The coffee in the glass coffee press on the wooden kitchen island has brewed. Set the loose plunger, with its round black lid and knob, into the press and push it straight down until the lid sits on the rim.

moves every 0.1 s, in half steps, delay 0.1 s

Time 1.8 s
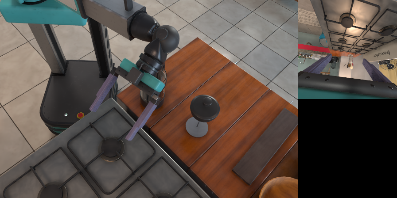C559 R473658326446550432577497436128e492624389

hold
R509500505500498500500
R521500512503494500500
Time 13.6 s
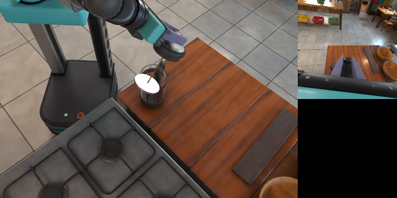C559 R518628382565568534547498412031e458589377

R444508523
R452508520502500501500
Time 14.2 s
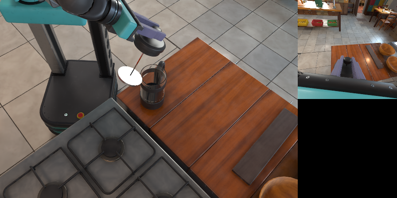C559 R507630387566567534545500411031e448591383

R500500500
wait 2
R500498500504502493500
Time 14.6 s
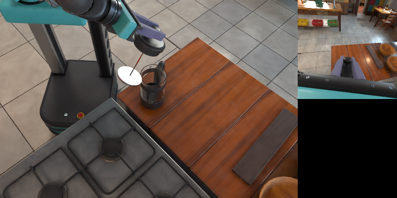C559 R507630387566567534545500411031e448591383

R502498501507502485500
R502498501512500476500
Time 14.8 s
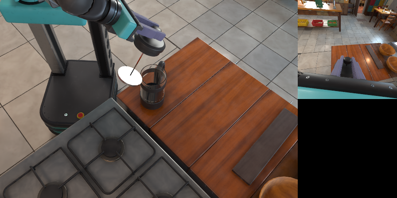C559 R507630387568564535545500411031e446594382

R502496501514500470500
R502494501514500468500
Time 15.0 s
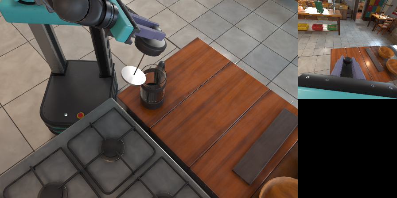C559 R508629387574556538545500411031e442599381

R502494501514500468500
R501494498514500470500
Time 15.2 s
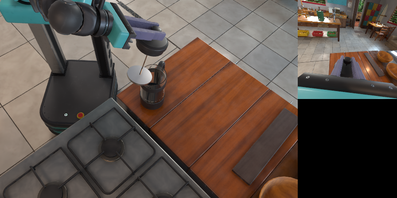C559 R508629388580545540545499411031e439606380

R501494498513500475500
R500496500510500482500
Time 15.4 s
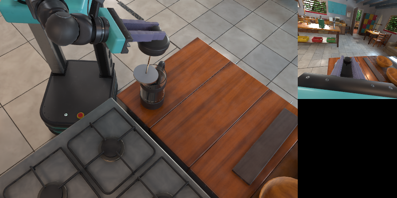C559 R508628388584534542545499411031e437611379

R499498502506500490500
R500498500
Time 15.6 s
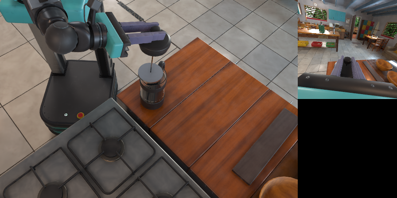C559 R508628388586528543545499411031e436613379

R500498500501500498500
R500500500
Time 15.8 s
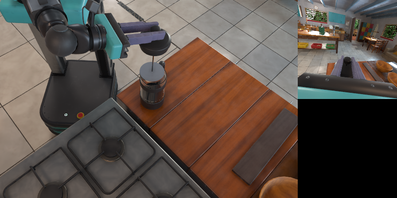C559 R508628388586526543545499411031e436614379

hold
hold
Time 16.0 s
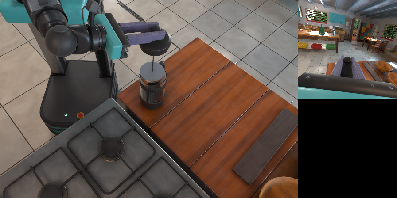C559 R508628388586526543545499411031e436614379

R500498500503500497500
R500500500502500494500
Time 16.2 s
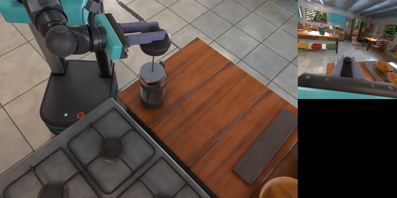C559 R508628388586526543545499411031e436615379

hold
R500504500
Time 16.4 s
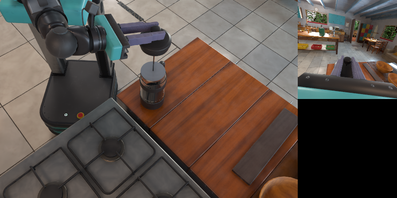C559 R508628388587523543545499411031e435616379

R500508500
R500512500
